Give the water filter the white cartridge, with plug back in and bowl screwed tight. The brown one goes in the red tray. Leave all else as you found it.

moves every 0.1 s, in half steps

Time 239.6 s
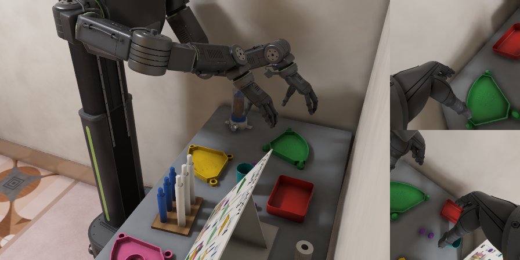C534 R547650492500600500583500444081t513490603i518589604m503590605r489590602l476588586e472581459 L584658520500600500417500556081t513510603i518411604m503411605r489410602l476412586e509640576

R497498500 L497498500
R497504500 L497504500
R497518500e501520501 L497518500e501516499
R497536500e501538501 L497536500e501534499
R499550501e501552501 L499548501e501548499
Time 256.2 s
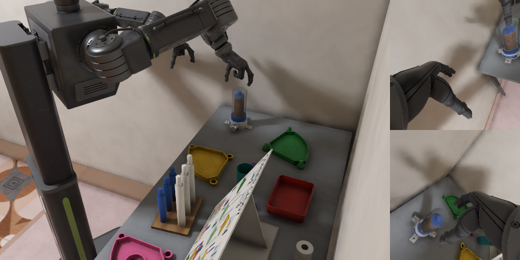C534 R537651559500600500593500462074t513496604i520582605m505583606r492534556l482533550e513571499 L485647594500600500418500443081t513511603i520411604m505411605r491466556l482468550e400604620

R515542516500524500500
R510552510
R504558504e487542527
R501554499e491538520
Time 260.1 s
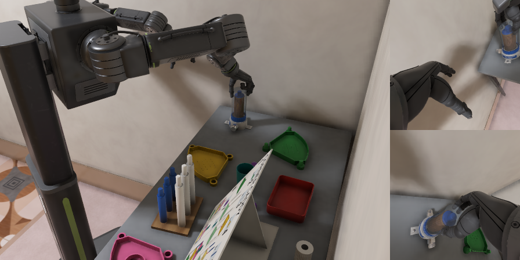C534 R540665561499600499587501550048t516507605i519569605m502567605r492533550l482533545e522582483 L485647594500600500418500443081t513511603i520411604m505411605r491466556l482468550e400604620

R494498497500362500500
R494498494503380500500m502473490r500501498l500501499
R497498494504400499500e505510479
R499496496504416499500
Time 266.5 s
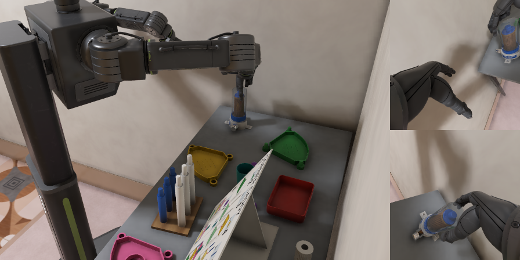C534 R540665560501600498511502599069t512500604i520581606m506581605r492533553l482533547e525587472 L485647593500600500418500443081t513511603i520411604m505411605r491466556l482468550e400604620

R493500498503602503500r500500502l500500501e499510501 Le503500500
R499496499503620500500m500499500l500500501
R503494500503634497500l501499502
R503494503504640496500l500500501e485526565
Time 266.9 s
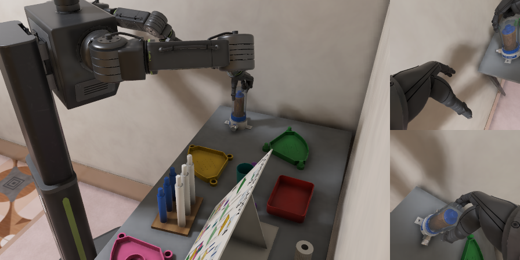C534 R539665560498600498567502574067t512500604i520579605m505579605r492533555l482533549e525590473 L485647593500600500418500443081t513511603i520411604m505411605r491466556l482468550e400604620

R500496503501642496500l501500501e474508597
R499498501500642497500e462480620
R499498499499642499500e448464636
R497498497499638499500t500503500i500498500m500498500e437462636
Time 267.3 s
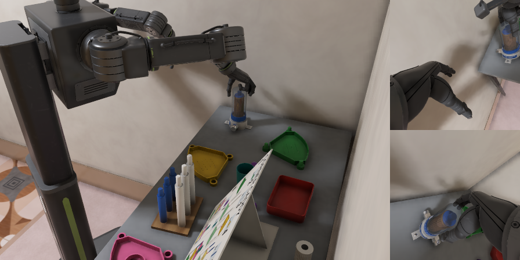C534 R539665560499600501600501503067t512500604i520579605m505579605r492533555l482533550e520588490 L485647594500600500418500443081t513511603i520411604m505411605r491466556l482468550e400604620

R497494497497606497500t500509500i500493500m500492500e444476604
R499492499497566497500t500512500i500488500m500488500e461490566
R499494499499530499500t500503500i500499500m500499500e480498534
Rt501507500i500499500m500499499r500500499l500500499
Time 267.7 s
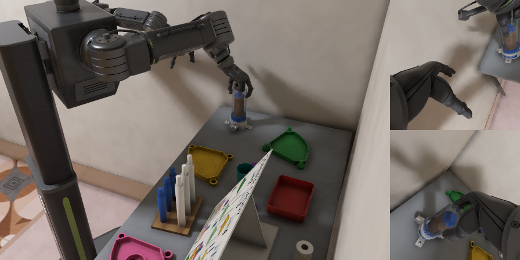C534 R539664561500600500590500456053t511506604i520572606m505571606r492533555l482533550e512585503 L485647594500600500418500443081t513511603i520411604m505411605r491466556l482468550e400604620

Rt502515499i499496500m500497499r500500498l500500498
Rt502521498i499492500m500492499r500500497
Rl500500498
Rt503522497i499490499m500490498r500500498l500500498
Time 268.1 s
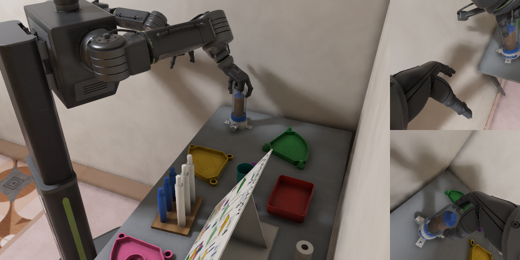C534 R539664561501600500589499455051t511508604i520572606m505571605r492533553l482533548e512585504 L484647594500600500418500443081t513511603i520411604m505411605r491466556l482468550e400604620

R501498496500480500500r500500498
R501498496500438500500r500500498l501500498e520472466
R501498496501398501500m500491499r500500498e539470431
R500498494500372503500e550484408
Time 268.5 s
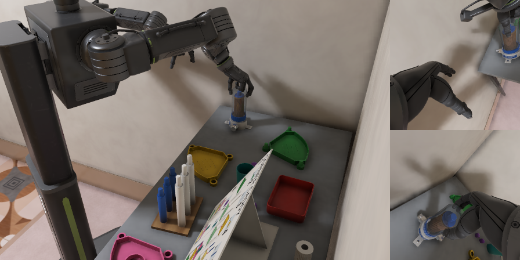C534 R539664561501600500598499481050t512507604i519571605m505570605r492533551l482533546e515581499 L485647594500600500418500443081t513511603i520411604m505411605r491466556l482468550e400604620

R499498496499362501500m500492499r500500498l500500498e552500389
R499498499500358500500
R497498497501358499500e534510400
R496498496501358501500t499521497r500501499l500501499e524508416
